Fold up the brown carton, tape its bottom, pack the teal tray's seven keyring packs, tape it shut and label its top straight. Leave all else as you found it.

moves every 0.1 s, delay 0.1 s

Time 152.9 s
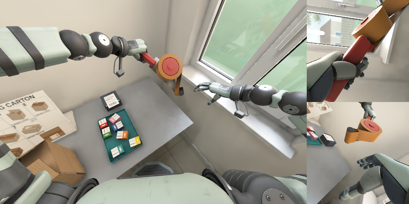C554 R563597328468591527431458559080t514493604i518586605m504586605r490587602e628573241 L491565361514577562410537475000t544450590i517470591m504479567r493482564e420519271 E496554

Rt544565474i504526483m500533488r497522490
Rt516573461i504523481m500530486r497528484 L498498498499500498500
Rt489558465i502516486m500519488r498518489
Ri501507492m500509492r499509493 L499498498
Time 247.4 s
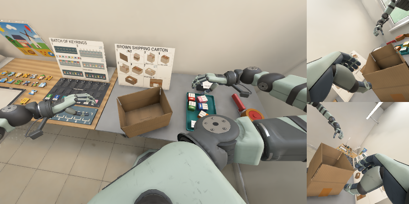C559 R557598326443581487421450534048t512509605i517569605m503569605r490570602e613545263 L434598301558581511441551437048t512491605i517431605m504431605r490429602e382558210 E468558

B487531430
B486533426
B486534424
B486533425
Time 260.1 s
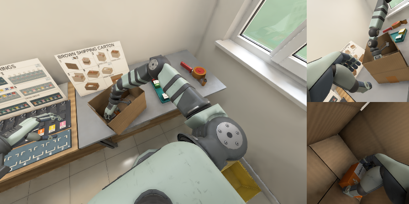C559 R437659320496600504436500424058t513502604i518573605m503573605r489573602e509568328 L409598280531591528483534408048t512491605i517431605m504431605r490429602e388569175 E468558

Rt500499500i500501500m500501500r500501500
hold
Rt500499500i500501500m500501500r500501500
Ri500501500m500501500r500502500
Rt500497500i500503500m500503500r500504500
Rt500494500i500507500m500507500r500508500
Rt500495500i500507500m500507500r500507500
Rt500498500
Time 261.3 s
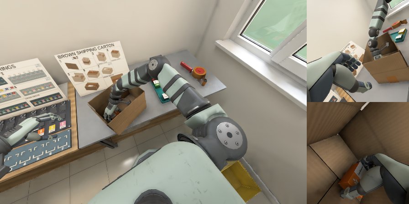C559 R437658321496600504436500424074t513496604i518583605m503582605r489582602e509568328 L409598280531591528483534408048t512491605i517431605m504431605r490429602e389569175 E468558

R504447502
R507435505500503498500
R512435507500505495500
R515437510500505494500
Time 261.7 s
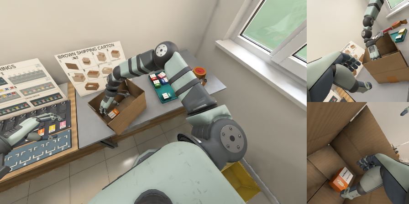C559 R439637322499600504433502426074t513496604i518583605m503582605r489582602e515556329 L409598280531591528483534408048t512491605i517431605m504431605r490429602e389569175 E468558

R517441514500506494500
R522448519499507494500
R527457525498507494500
R532467532497507495500
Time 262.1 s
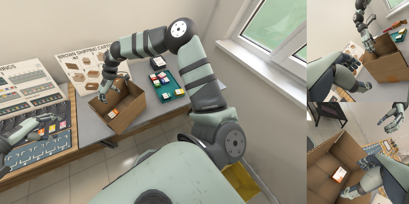C559 R448612329508600503427508432074t513496604i518583605m503582605r489582602e523539326 L409598280531591528483534408048t512491605i517431605m504431605r490429602e389569175 E468558

R535476537496506497500e519496503
R540487542496506498500
R543494545495506498500
R546501542495506498500
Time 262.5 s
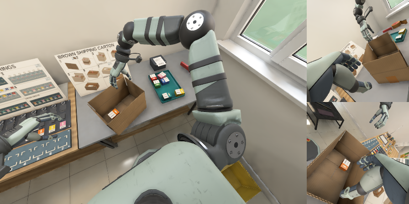C559 R464604346512599496421507440074t513496604i518583605m503582605r489582602e533536327 L409598280531591528483534408048t512491605i517431605m504431605r490429602e388569175 E468558

R548507535495507498500
R550514526494507498500
R552520517494507499500
R554528508494507499500
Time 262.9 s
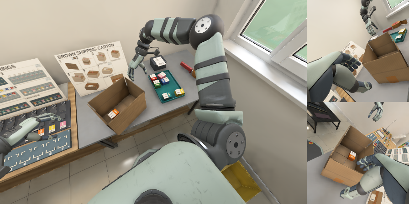C559 R485608360514598486415504447074t513496604i518583605m503582605r489582602e542539329 L409598280531591528483534408048t512491605i517431605m504431605r490429602e388569175 E468558

R555533501494507499500
R555535498494507498500
R555535497495507498500
R552538496495506498500
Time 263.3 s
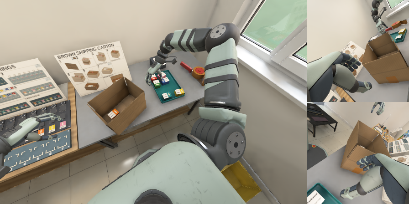C559 R508623360514596475410502457074t513496604i518583605m503582605r489582602e556544331 L409598280531591528483534408048t512491605i517431605m504431605r490429602e388569174 E468558

R547541496495506499500
R538545497496505499500
R528546498497503499500
R515530498
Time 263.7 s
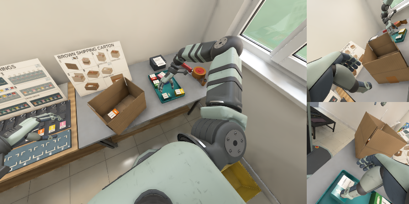C559 R527642359513594468407500464074t513496604i518583605m503582605r489582602e566553332 L409598280531591528483534408048t512491605i517431605m504431605r490429602e388569175 E468558

R505509499500501500500
R500499499
hold
hold
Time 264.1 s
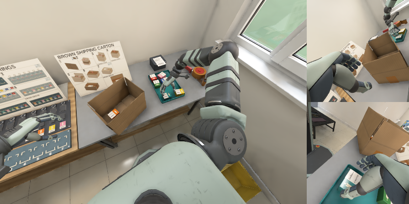C559 R530647358512594467406500465074t513496604i518583605m503582605r489582602e566558333 L409598280531591528483534408048t512491605i517431605m504431605r490429602e388569175 E468558

hold
R500499500
R500499500
hold
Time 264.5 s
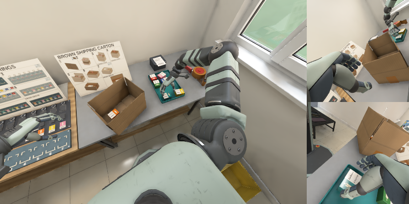C559 R529647359513594467406500465074t513496604i518583605m503582605r489582602e566558333 L409598280531591528483534408048t512491605i517431605m504431605r490429602e388569175 E468558

hold
R502507496500499500500t500498500i500502500m500502500r500503500e501508502
R503514493
R503518493500499500500
R502519495
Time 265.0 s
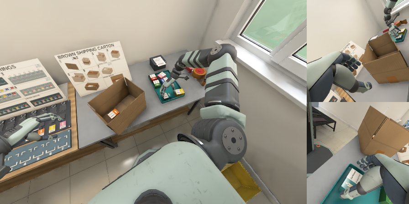C559 R530650358513593467407500464077t513494604i518584605m503584605r489585603e567561333 L409598280531591528483534408048t512491605i517431605m504431605r490429602e388569175 E468558

R501519497500499500500
R501517498
R500510499
R500503499
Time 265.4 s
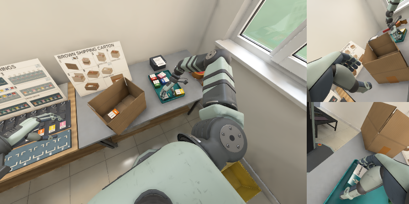C559 R530658356514593467407500463078t513494604i518585605m503584605r489585603e565566334 L409598280531591528483534408048t512491605i517431605m504431605r490429602e388569175 E468558

hold
hold
Rt500504500i500496500m500496500r500498500
Rt500506500i500495500m500495500r500496500
Ri500495500m500495500
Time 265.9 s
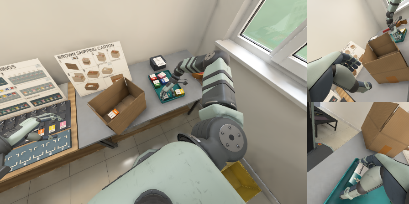C559 R530659356513593467407500463073t513496604i518582606m503582605r489584602e565567335 L409598280531591528483534408048t512491605i517431605m504431605r490429602e388569175 E468558

Rt500505500i500496500m500495500r500496500
Rt500506500i500495500m500495500r500496500
Rt500506500m500495500r500496500
Rt500506500i500496500m500495500r500496500
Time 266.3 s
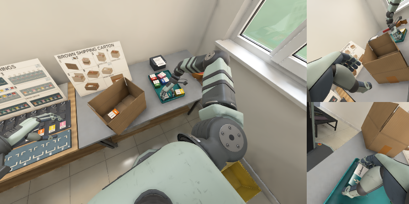C559 R530659356513593467407500463062t513502604i518577605m503577605r489580602e565567335 L409598280531591528483534408048t512491605i517431605m504431605r490429602e388569175 E468558

Rt500501500i500499500m500499500r500495500
Rt500507500i500497500m500499500r500493500
Rt500513500i500494500m500497500
Rt500517500i500492501m500496500r500499500
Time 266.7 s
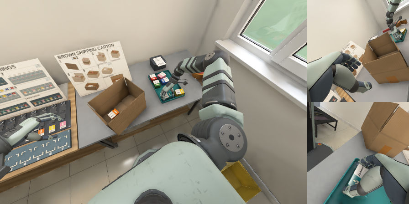C559 R530659356513593467407500463059t513503604i518575605m503576605r489575602e565567334 L409598280531591528483534408048t512491605i517431605m504431605r490429602e388569175 E468558

hold
R499485500t500516499i500492500m500495500
R496461500500499500500i499491500
R489446500500498500500
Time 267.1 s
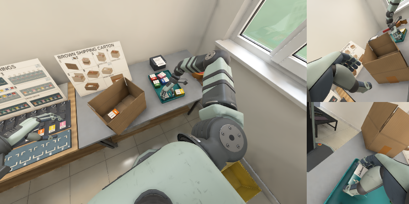C559 R530657356513593467407500463057t513505605i518575606m503576605r489576602e565565334 L409598280531591528483534408048t512491605i517431605m504431605r490429602e388569174 E468558

R480445500500496500500t499515499r501498500
R469450502500494500500
R458456504500492500500
R452461506500491500500
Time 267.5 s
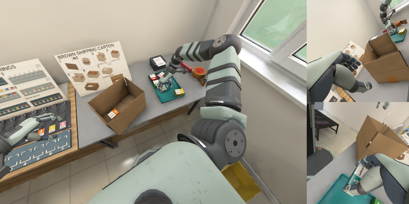C559 R521634358515594468409500458057t513505605i518575606m503575605r489575602e562551332 L409598280531591528483534408048t512491605i517431605m504431605r490429602e388569175 E468558

R449462506500490500500
R448462504500490500500
R448463503500490500500
R450467499501491500500
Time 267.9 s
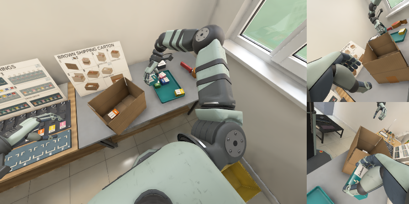C559 R500617360520594471416500445057t513505605i518575606m503575605r490576602e544546332 L409598280531591528483534408048t512491605i517431605m504431605r490429602e388569174 E468558

R452472491503492501500
R456478480505494502500e472492490
R460485469507496503500
R464493458509497504500
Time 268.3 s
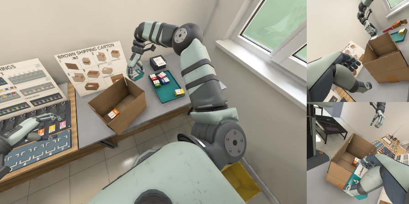C559 R478605357522595477424502435057t513505605i518575606m503575605r490576602e528543329 L409598280531591528483534408048t512491605i517431605m504431605r490429602e389569174 E468558

R467498449511498506500
R470503447511499506500
R472509450509498504500
R475519455505498502500
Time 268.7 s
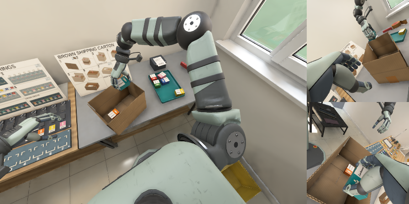C559 R461605335516599494426508433057t513505605i518575606m503575605r490576602e530535326 L409598280531591528483534408048t512491605i517431605m504431605r490429602e388569175 E468558

R479530461500497500500
R484541468494496498500 L501500500
R489550475490495496500
R493556480488495495500
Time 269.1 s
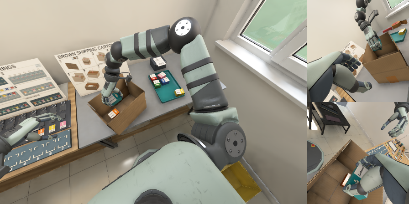C559 R452617320517598494429508430057t513505605i518575606m503575605r490576602e524541327 L409598280531591528483534408048t512491605i517431605m504431605r490429602e388569175 E468558

R495558484489495495500
R496556488491496496500
R498551491494498497500m501494499r500498500
R500544495497499499500
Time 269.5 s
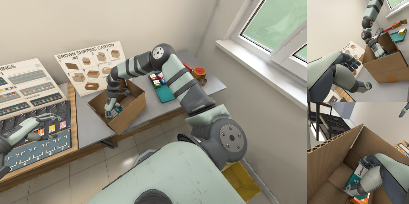C559 R449645312527594479435501424057t513505605i518575606m503575605r490576602e509564327 L409598280531591528483534408048t512491605i517431605m504431605r490429602e389569175 E468558

R501536498
R501524499500500500500
R502510499
hold
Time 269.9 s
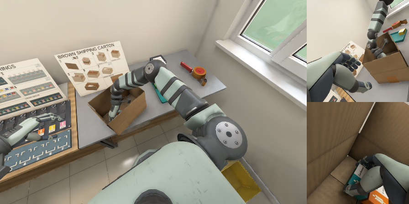C559 R449658311528593477435500424057t513505605i518575606m503575605r489575602e506572326 L409598280531591528483534408048t512491605i517431605m504431605r490429602e389569175 E468558

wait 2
Rt500508500i500496500m500497500r500499500
Rt499500500i500499500m500500501r500500501
Rt500499500i500501500m500501500r500501500
Rr500501500
Rt500499500i500501500m500501499r500502500
Ri500501500m500502500r500502500
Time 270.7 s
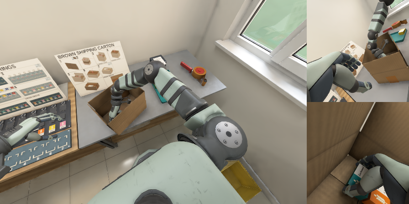C559 R449658311528593477435501424060t513503605i518576606m503576605r489576603e506572326 L409598280531591528483534408048t512491605i517431605m504431605r490429602e389569175 E468558

Rt500495500i500505500m500505500r500505500
R501499500t500493500i500507500m500506500r500506500
hold
Ri500502500m500502500
R502485500
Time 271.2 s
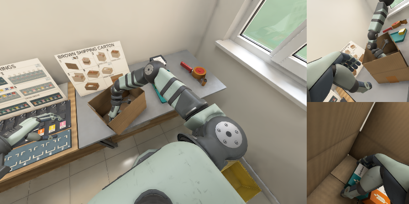C559 R449658311528593477435501424073t513497605i518583606m503582605r489583603e505572326 L409598280531591528483534408048t512491605i517431605m504431605r490429602e389569175 E468558

R502459502502500501500r500500499e511475506
R503441505504502502500e520461508
R506437509507503504500
R508439513509504505500
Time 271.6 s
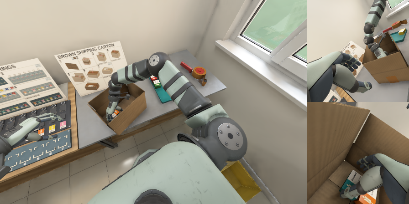C559 R449644312526595480434502425074t513496605i518583606m503583605r489583602e511562328 L409598280531591528483534408048t512491605i517431605m504431605r490429602e389569175 E468558

R509441516511505505500
R511445520511505506500
R515452525511506505500
R520461532510507504500
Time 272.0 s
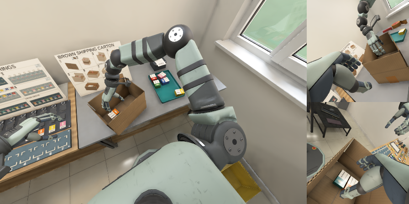C559 R452618320517598494429508430074t513496605i518583606m503583605r489583602e524542328 L409598280531591528483534408048t512491605i517431605m504431605r490429602e388569175 E468558

R523470537507507503500
R527480542505507501500e521492499
R531488548504507500500e518498501
R535495549503508499500
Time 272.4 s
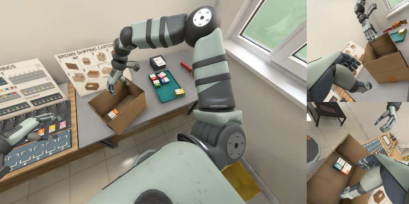C559 R462605336512599504421512439074t513496605i518583606m503583605r489583602e536533326 L409598280531591528483534408048t512491605i517431605m504431605r490429602e388569175 E468558

R538500546502508499500
R542504539502507499500
R546509531503507499500
R550513523503508500500
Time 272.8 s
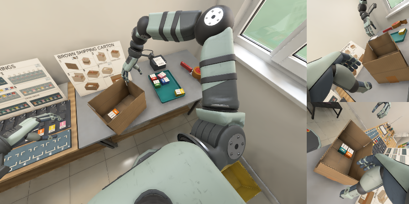C559 R478604356514599506415515449074t513496605i518583606m503583605r489583602e544533326 L409598280531591528483534408048t512491605i517431605m504431605r490429602e388569175 E468558

R554518515502507500500
R556521509502507499500e539510499
R557523505502507499500
R558524503502507499500
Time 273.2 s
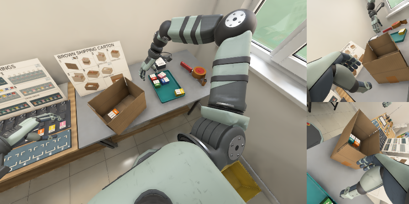C559 R501612364515599508410517460074t513496605i518583606m503583605r489583602e561536326 L409598280531591528483534408048t512491605i517431605m504431605r490429602e388569175 E468558

R559524503502507499500
R559524503502507499500
R558525503502507499500
R556526503502506499500
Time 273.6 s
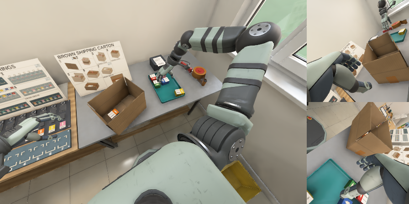C559 R526623366517598509406519470074t513496605i518583606m503583605r489583602e578541322 L409598280531591528483534408048t512491605i517431605m504431605r490429602e388569175 E468558

R552528502502506499500e527521491
R544533502501505499500e521524495
R534540501501504499500e511523500
R523534500501503499500
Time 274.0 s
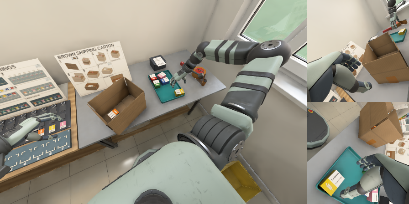C559 R548636367519598509404520479074t513496605i518583606m503583605r489583602e590551318 L409598280531591528483534408048t512491605i517431605m504431605r490429602e388569175 E468558

R510516500
hold
hold
hold
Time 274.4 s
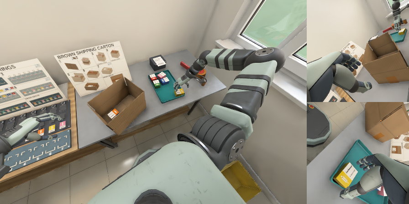C559 R554645367520598509404521482074t513496605i518583606m503583605r489583602e592555318 L409598280531591528483534408048t512491605i517431605m504431605r490429602e388569175 E468558

hold
R500511500500499500500t500498500i500502500m500502500r500502500
R500524501500498500500
R500529501t500499500
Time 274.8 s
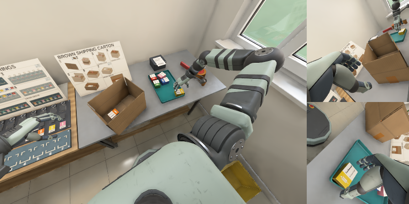C559 R554647368520598510404521481076t513495605i518584606m503583605r489583602e591556319 L409598280531591528483534408048t512491605i517431605m504431605r490429602e388569175 E468558

R500526500
R500515499
R500504499
hold
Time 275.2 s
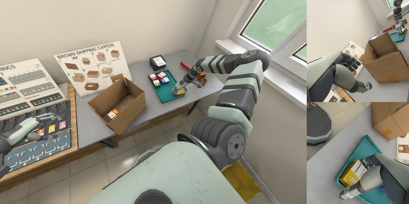C559 R554658368520598510404521480078t513494605i518585606m503585605r489585602e588560322 L409598280531591528483534408048t512491605i517431605m504431605r490429602e388569174 E468558

hold
Rt500502500i500501500m500498500r500497500
Rt500505500i500497500m500494500r500494500
Ri500497500
Rt500504500i500502499m500494500r500494500
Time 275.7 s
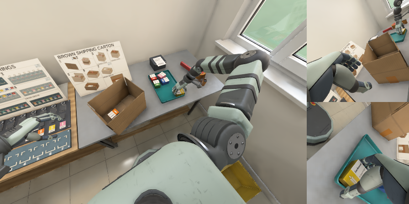C559 R554658368520598510404521480074t513496605i518585606m503582605r489582602e588560322 L409598280531591528483534408048t512491605i517431605m504431605r490429602e388569175 E468558

Rt500504499m500495500r500494500
Rt500504500m500495500r500494500
Rt500505500m500501500r500500501
Ri500503499m500499500
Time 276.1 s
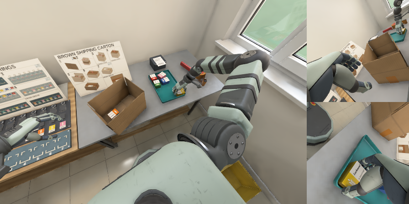C559 R554658368520598510404521480066t513501604i518583606m503577605r489576602e588560323 L409598280531591528483534408048t512491605i517431605m504431605r490429602e388569175 E468558

Rt500509500i500499500m500497500r500499500
Rt500514500i500496501m500495500r500499500
R500495499t500514500m500494500
R497473499500499500500t500514500i500497501m500493500r500497500
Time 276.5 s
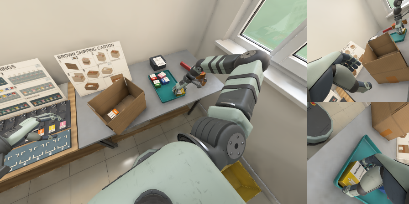C559 R554658368520598510404521480061t514505605i518580607m503577605r489578602e588559322 L409598280531591528483534408048t512491605i517431605m504431605r490429602e388569175 E468558

R491450498500498500500
R480444497500497500500t499513499e501476492
R469450495500495500500m501492499r501497500
R456459496500492500500
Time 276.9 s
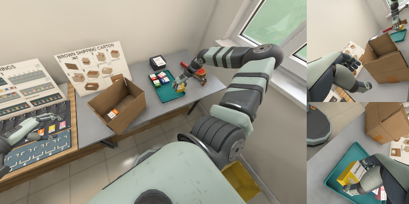C559 R550641368519598510405521477060t514506605i518579607m503577605r489577602e589552319 L409598280531591528483534408048t512491605i517431605m504431605r490429602e388569175 E468558

R447466496500490500500
R442470494500490500500
R440471494500490500500
R440471494500489500500
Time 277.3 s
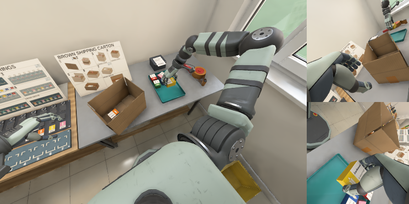C559 R528626366518598513409521465060t514505605i518579607m503577605r490577602e578542322 L409598280531591528483534408048t512491605i517431605m504431605r490429602e388569175 E468558

R440471494500489500500
R440471494500490500500
R440472494500490501500
R442475489499490501500
